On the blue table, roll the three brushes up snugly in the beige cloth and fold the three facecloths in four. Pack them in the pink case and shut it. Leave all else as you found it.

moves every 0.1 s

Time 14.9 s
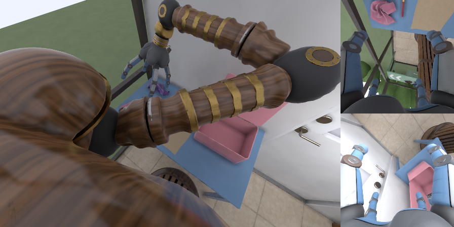C558 R692596270500600500418500558196t500390679i609500679m500609679r391500679e659541172 L469602363456588479586547518195t500610679i610500679m500390679r390500679e564538297 E535558

L473472500498496521500e500498498
L474469503500497522500e500499497
L475466506501499522500e501500495
L476462509502500522500e501500496
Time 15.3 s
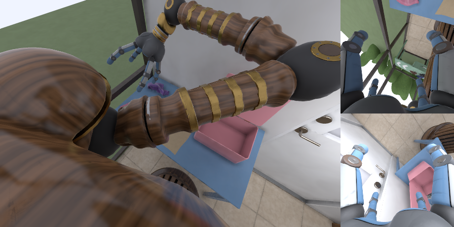C558 R692596270500600500418500558196t500390679i609500679m500609679r391500679e659541172 L458589365433570476566572522195t500610679i610500679m500390679r390500679e564536297 E535558

L479460513503501523500e500498497
L482458517503503523500e500498497
L486457520504505522500e500498496
L489456523505506521500e500498497
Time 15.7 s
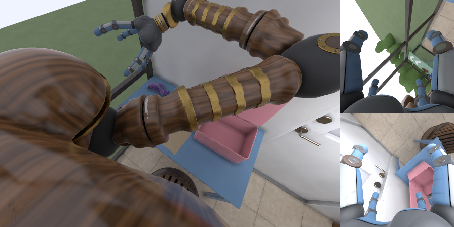C558 R692596270500600500418500558196t500390679i609500679m500609679r391500679e659541172 L450570372413545482541588524195t500610679i610500679m500390679r390500679e563532296 E535558

L493456526506508520500e500499497
L497456528506509520500e501500496
L501457530506510519500e501502497
L504460531506511517500e500499497
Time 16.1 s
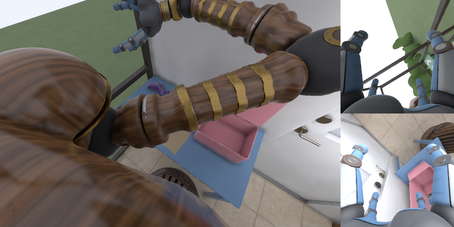C558 R692596270500600500418500558196t500390679i609500679m500609679r391500679e659541172 L448550385402520496518594529195t500610679i610500679m500390679r390500679e562529295 E535558

L507462532506512516500e500499497
L509464531506512514500e501501497
L512466530506512513500e501501497
L514469529505513512500e501501496
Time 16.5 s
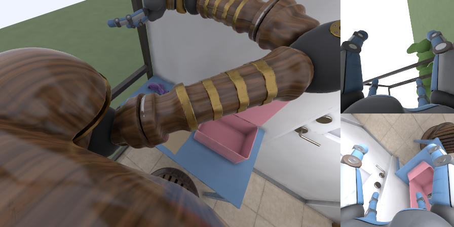C558 R692596270500600500418500558196t500390679i609500679m500609679r391500679e659541172 L453533400401498514504593536195t500610679i610500679m500390679r390500679e562527294 E535558

L515473528504512510500e501501497
L516475526504511509500e500500500
L515478524503511508500e501502498
L514482521503511506500e501502498
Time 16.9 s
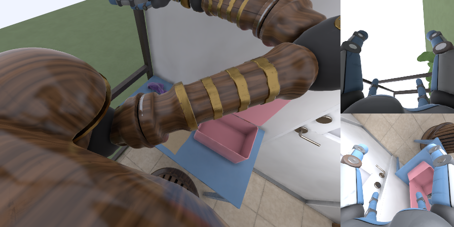C558 R691596270500600500418500558196t500390679i609500679m500609679r391500679e659541172 L461522412406484530498591542195t500610679i610500679m500390679r390500679e561525293 E535558

L514484518502509505500e501501498
L512487515502508504500e501502498
L510490512501507504500e501503498
L508491510501505503500e501503500
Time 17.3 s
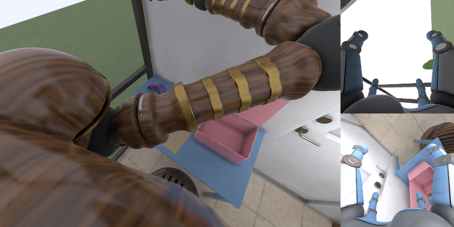C558 R691596270500600500418500558196t500390679i609500679m500609679r391500679e659541172 L468516419411477540497590544195t500610679i610500679m500390679r390500679e561524292 E535558

L505493507501504502500e501503501
L502496504e501503501
Le501503501
hold
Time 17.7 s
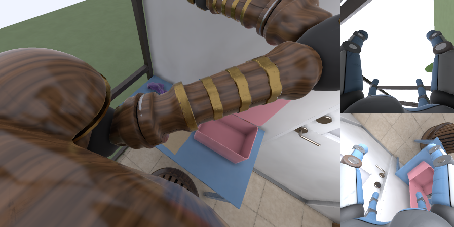C558 R691596270500600500418500558196t500390679i609500679m500609679r391500679e659541172 L470515422413475543497589545195t500610679i610500679m500390679r390500679e561524292 E535558

hold
hold
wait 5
L497499499e506520501
Le510536502
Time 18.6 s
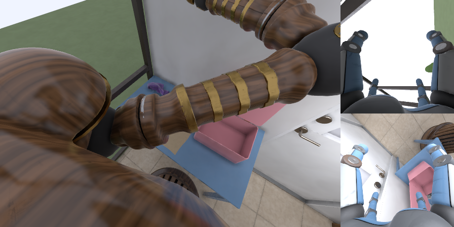C558 R691596270500600500418500558196t500390679i609500679m500609679r391500679e659541172 L470515422413475543497589545195t500610679i610500679m500390679r390500679e562527292 E535558

Le510540503
Le508539504
Le506538505
Le504537507
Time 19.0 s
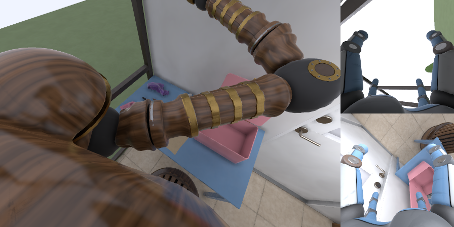C558 R691596270500600500418500558196t500390679i609500679m500609679r391500679e659541172 L470515422413475543497589545195t500610679i610500679m500390679r390500679e565542294 E535558

Le503535506
Le502535506
Le501535508
Re501503503 Le499533507
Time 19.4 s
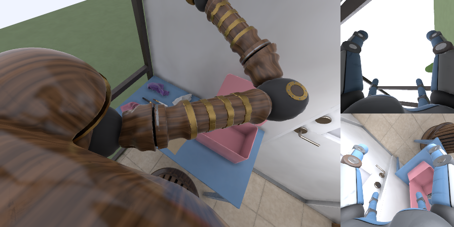C558 R691597270500600500418500558196t500390679i609500679m500609679r391500679e659541172 L470516421413475543497589545195t500610679i610500679m500390679r390500679e566557297 E535558

Le498533508
L498498500e497531509
Le496531509
Le494534511
